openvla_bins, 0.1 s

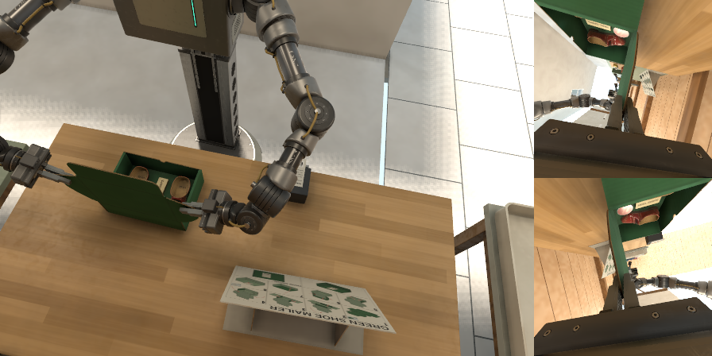R -566 2 999, 90 37 24, 23 -86 45, 5. L -226 84 976, -93 -7 36, -24 86 -45, 5. Base. Camera 1144, 5 -47 -88

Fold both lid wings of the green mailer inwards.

130 127 129 127 134 140 9 127 126 129 128 122 116 10 128 128 128
